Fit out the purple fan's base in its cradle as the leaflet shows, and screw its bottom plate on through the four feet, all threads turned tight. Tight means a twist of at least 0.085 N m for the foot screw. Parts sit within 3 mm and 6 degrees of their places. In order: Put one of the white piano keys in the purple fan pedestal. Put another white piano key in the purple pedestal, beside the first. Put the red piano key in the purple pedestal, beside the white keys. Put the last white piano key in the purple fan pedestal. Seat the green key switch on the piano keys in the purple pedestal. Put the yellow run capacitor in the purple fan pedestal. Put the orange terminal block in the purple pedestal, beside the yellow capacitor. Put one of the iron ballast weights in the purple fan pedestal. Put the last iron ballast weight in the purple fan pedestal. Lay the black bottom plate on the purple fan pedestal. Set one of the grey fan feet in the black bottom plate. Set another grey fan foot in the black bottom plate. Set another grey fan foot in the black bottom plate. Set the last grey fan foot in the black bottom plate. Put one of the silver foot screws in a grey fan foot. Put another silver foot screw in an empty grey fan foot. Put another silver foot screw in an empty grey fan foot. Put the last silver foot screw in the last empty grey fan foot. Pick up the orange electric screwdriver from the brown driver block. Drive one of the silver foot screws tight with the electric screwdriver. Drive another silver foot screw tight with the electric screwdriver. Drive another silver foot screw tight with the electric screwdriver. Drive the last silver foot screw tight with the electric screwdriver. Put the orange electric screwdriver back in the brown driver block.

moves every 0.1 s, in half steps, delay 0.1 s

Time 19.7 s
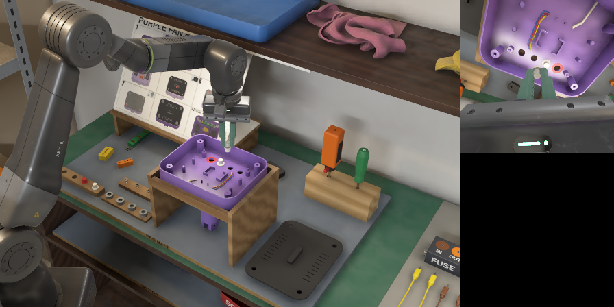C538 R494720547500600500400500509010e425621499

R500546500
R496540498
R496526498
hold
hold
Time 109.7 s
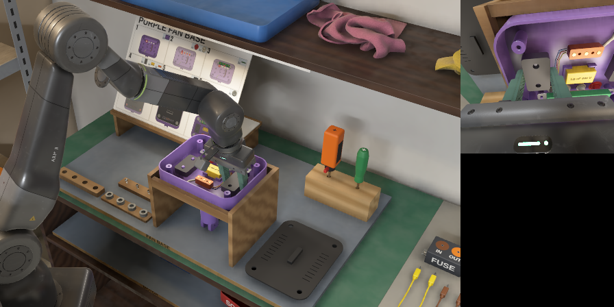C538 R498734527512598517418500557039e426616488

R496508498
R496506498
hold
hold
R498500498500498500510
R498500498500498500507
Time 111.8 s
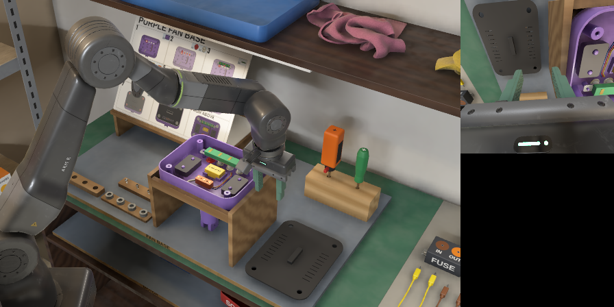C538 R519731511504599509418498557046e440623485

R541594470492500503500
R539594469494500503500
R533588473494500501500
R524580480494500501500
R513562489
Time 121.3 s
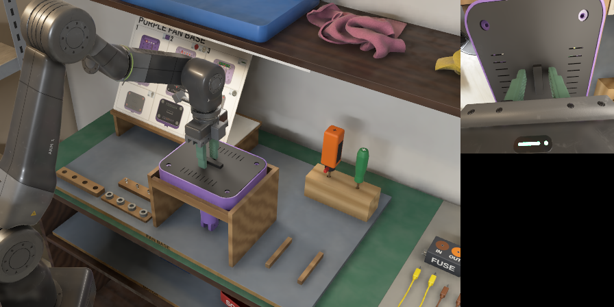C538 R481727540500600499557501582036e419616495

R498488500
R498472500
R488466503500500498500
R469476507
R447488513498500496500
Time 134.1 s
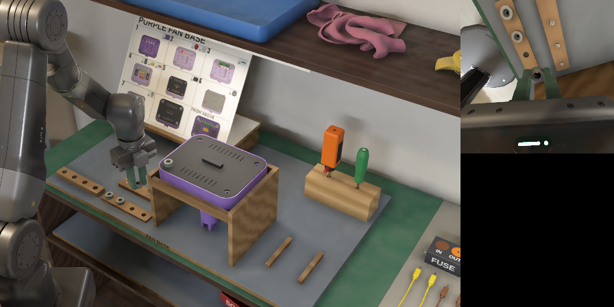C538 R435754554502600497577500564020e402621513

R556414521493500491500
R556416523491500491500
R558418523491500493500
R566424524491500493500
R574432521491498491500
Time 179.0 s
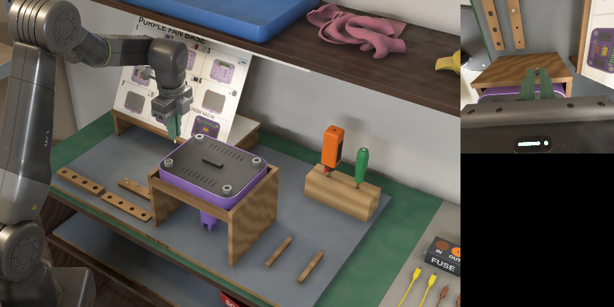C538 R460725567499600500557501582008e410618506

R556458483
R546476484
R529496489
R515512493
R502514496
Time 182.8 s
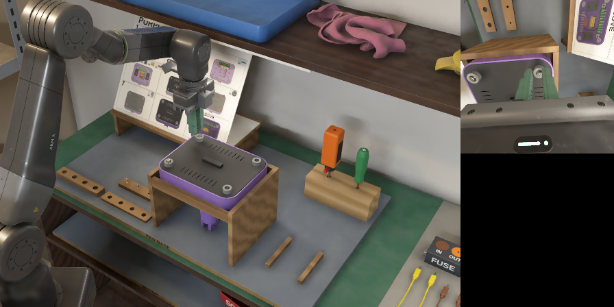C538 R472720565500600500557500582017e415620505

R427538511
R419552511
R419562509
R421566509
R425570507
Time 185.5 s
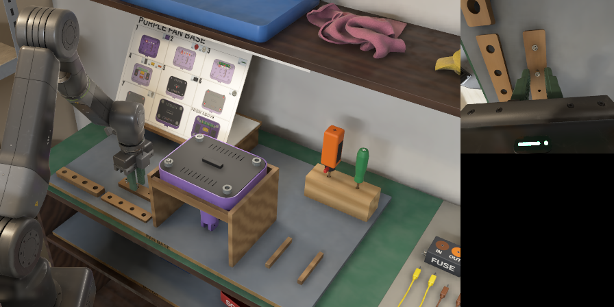C538 R429772571500600500557500582023e402635530

hold
R498500498
hold
hold
hold
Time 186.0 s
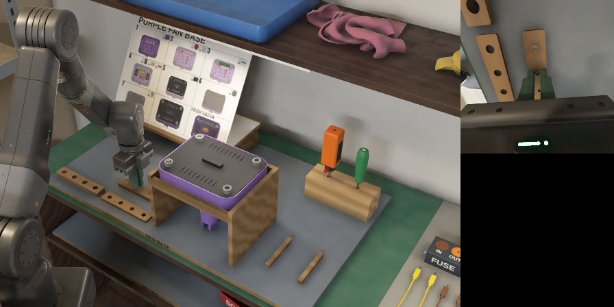C538 R429773571501600500557500582008e402635530

R498486500
R498466498500500500497
R503442494500500500506
R511422487
R522410478
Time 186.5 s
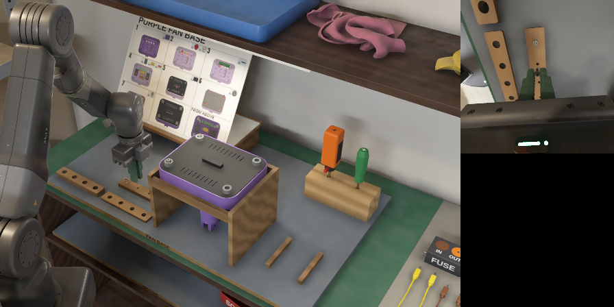C538 R430764570501600500557500582008e401630526

R531406469
R538408461
R544412456
R549414452500500500500
R551416452
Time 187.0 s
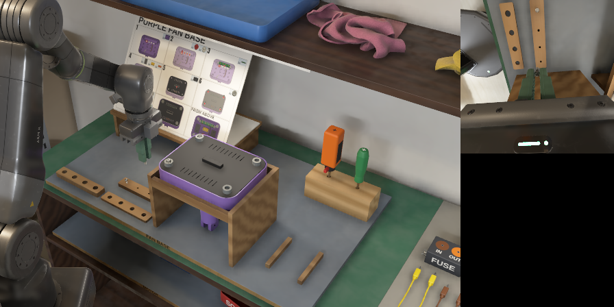C538 R440739560500600500557500582008e402617507

R553420449
R555426447
R559432443
R566442440
R570458434
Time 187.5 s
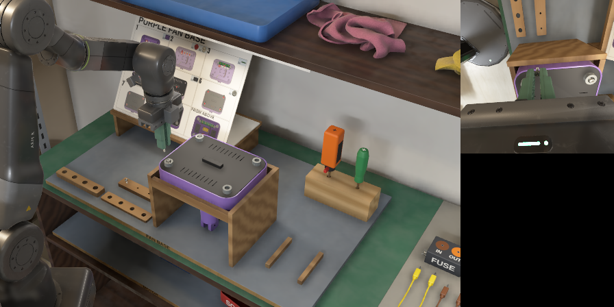C538 R456718546500600500557500582008e403610490

R575474431
R577488429
R579498427
R579502427
R577500429
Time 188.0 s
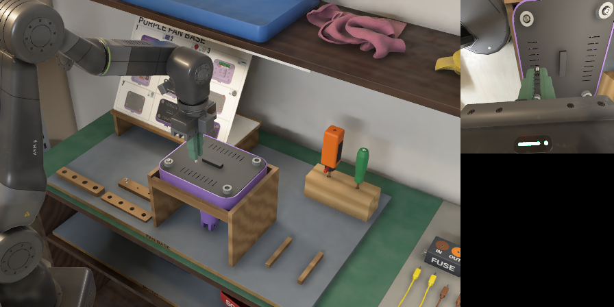C538 R477714527500600500557500582008e409609483

R568500436
R557506447
R537512463
R518520482
R505518492
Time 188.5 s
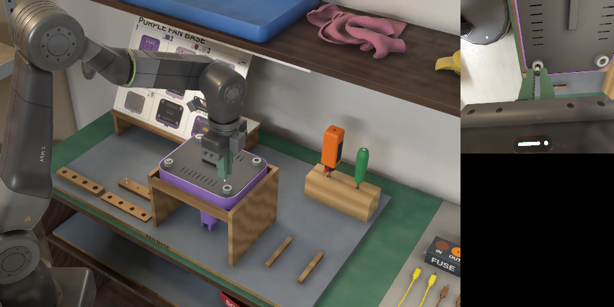C538 R492716513500600500557500582008e418611480

hold
R498500500
hold
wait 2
R498500500498502502500
R498504502496502504500
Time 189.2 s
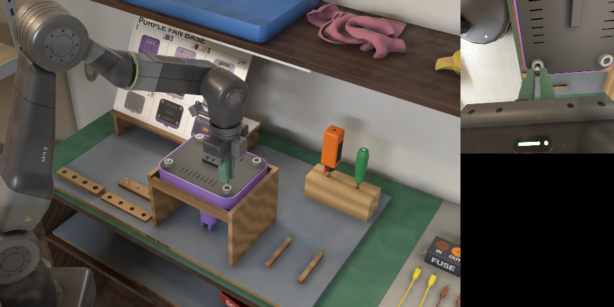C538 R493718512500600500557500582008e420612481

R500512502
R500518500
R498518498
R498516500
R498514500
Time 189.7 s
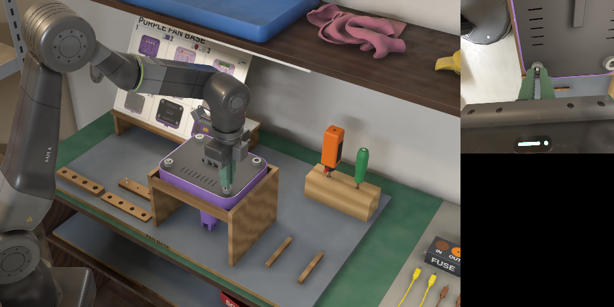C538 R493722513499600498558502582008e422613483

R498510500
R498506500
hold
hold
hold
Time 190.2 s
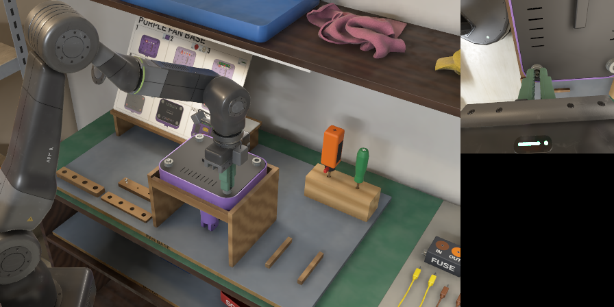C538 R493724513499600498558503582008e423614484

hold
hold
hold
R498498500500500500510
R498498500500500500507
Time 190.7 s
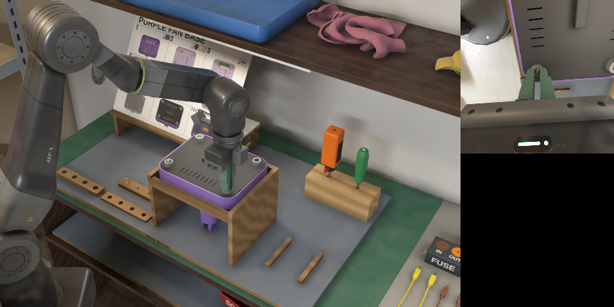C538 R493724513499600498558502582008e423614484

hold
hold
hold
R498492498
R498484498
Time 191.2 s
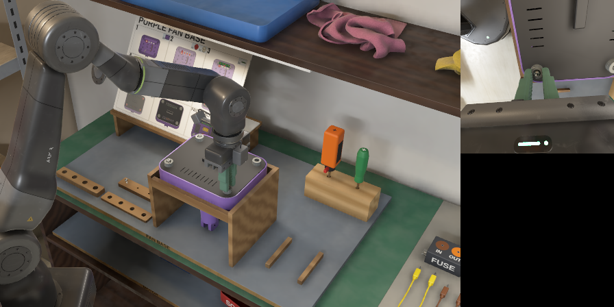C538 R493724513499600498558503582015e423614484

R498486498
hold
R498498500
hold
R496498500500498500508
R489490507
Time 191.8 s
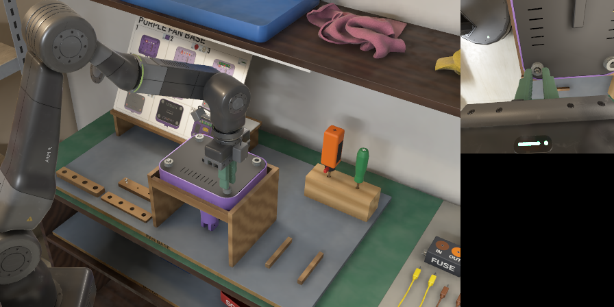C538 R493722513499600498558503582015e422613483

R480482518
R465484533
R447494547498502500500
R434502562
R429504570
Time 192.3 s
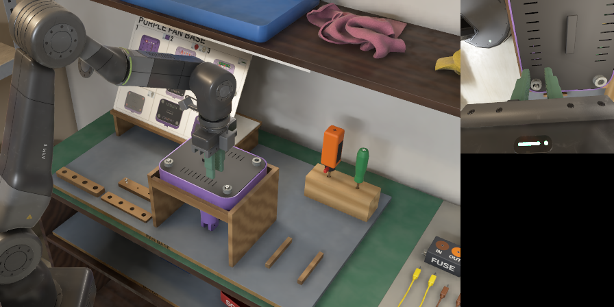C538 R484720522499600497558503582023e417612484

R425502571
R423500571
R423502569
R425508569
R426518568
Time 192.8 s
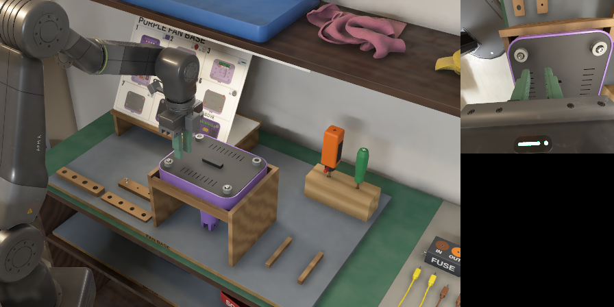C538 R464721541499600497558503582023e409611490

R426530564502498500500
R428544558
R431554552502500500500
R433560550
R435564548502500500500
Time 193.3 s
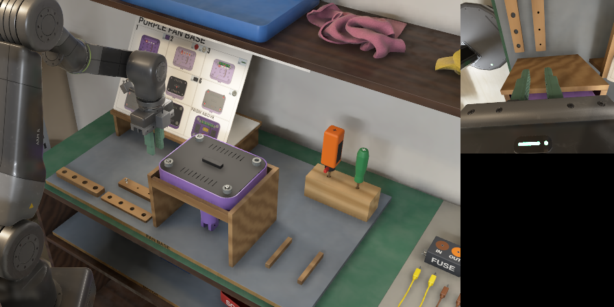C538 R445732558499600497557503582023e403614500

R436566546
R436566544504500498500
R438566545
R440566545
R448568537
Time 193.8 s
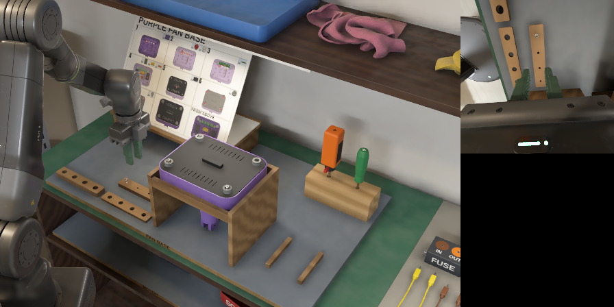C538 R428751571500600499557501582023e399622516

R461566529
R476554516
R489542505502500500500
R498524500
hold
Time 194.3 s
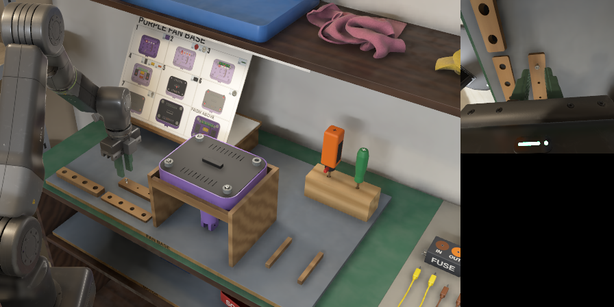C538 R420766577500600499557501582023e396632529

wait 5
R500498498
hold
hold
R498512498502500500500
R498526496
R500528496
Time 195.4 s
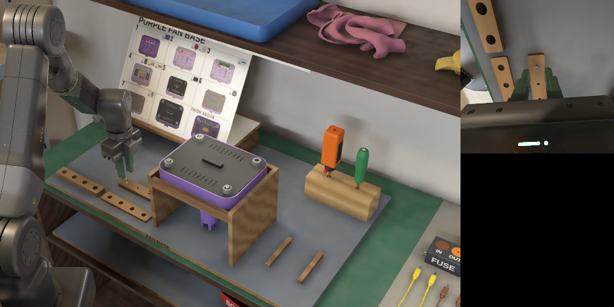C538 R421768577500600500557500582023e396633530

R500522498
hold
R498502498
hold
hold
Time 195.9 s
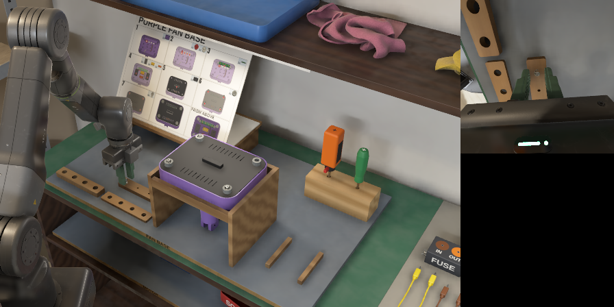C538 R421772577500600500557500582023e397636533

R500498498500500500485
hold
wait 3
R498500498500500500497
hold
hold
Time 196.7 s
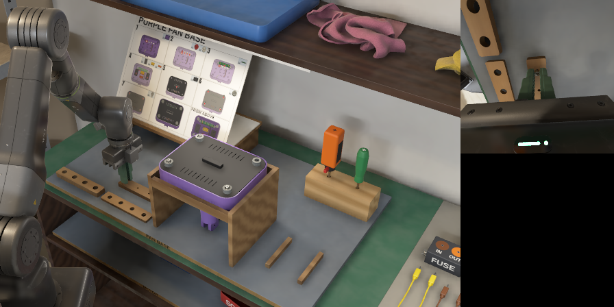C538 R421772577500600500557500582008e397636533

R498496498
R500478498
R502456498
R513434493
R525422486
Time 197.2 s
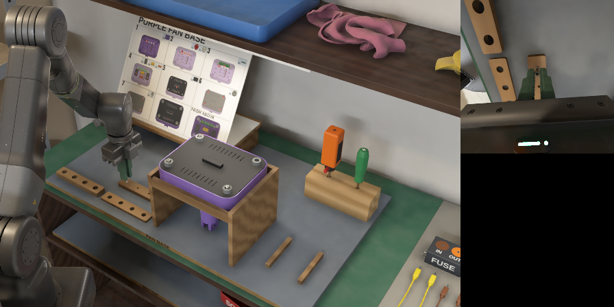C538 R421768577500600500557500582008e396633530

R542416480
R557418475
R565422472
R567426470
R569428470
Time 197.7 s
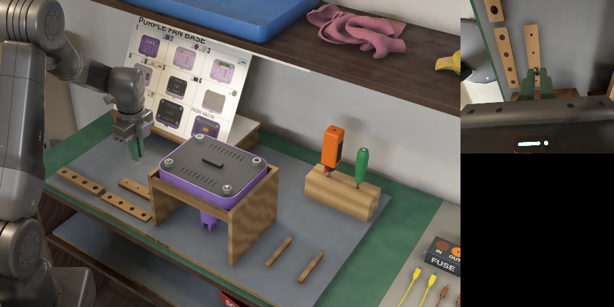C538 R433746571500600500557500582008e400622515

R571428470
R571430468500500498500
R571432466
R573434467
R578440465
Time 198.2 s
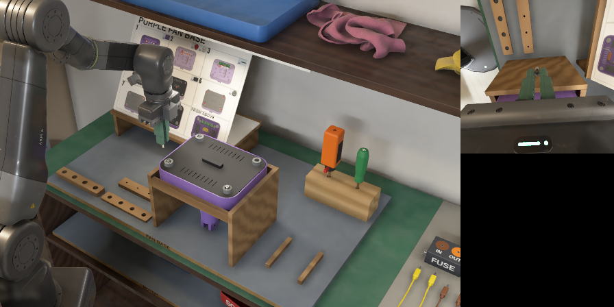C538 R453727563500600500557500582008e406616503

R582452463
R588462462
R592476460
R592488458
R594494458
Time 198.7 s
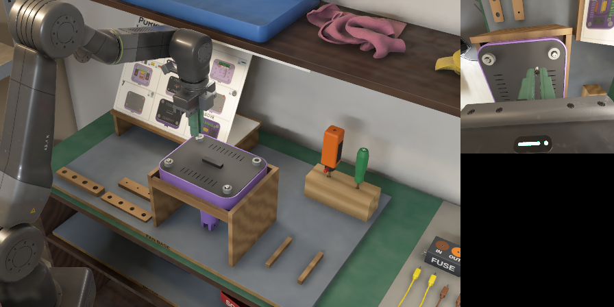C538 R477715553500600500557500582008e415616497

R594496456
R592496458
R586496460
R573500467
R557508473
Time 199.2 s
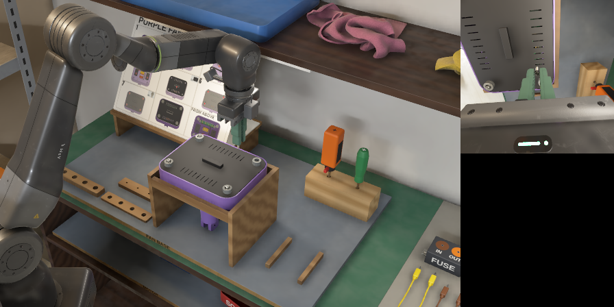C538 R502714542500600500557500582008e429621497

R534516485
R513520493
R500512496
R498502498
hold
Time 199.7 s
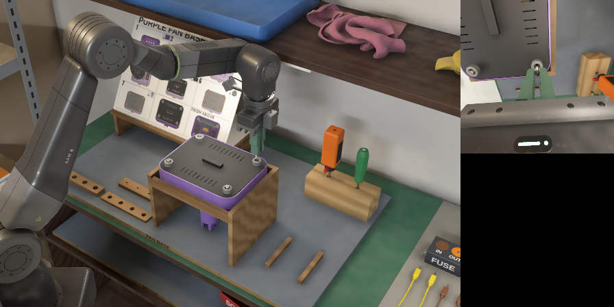C538 R511718538500600500557500582008e435625497

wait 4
R496500500
hold
hold
hold
R498500498
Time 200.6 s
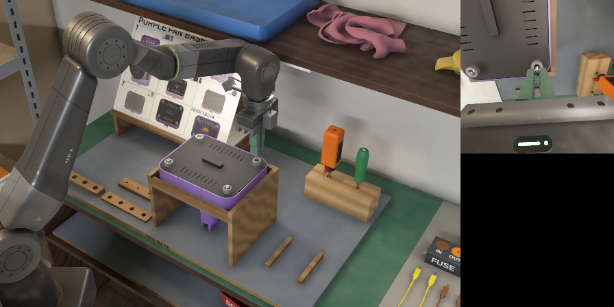C538 R511718539500600500557500582008e435625497

R498504498
R498510498
R498514498
R498514498
R498514498
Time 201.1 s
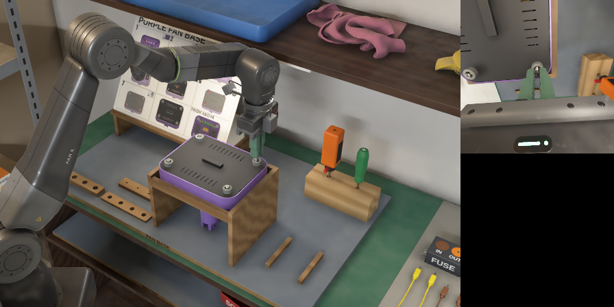C538 R511721539500600500557500582008e435626498

R498512498
R498510500
R498506500
hold
hold
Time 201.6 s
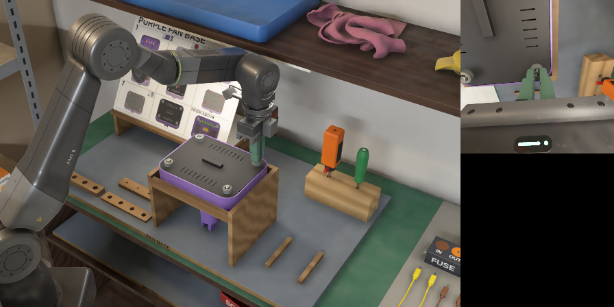C538 R511724539500600500557500582008e436626499

hold
hold
hold
hold
hold
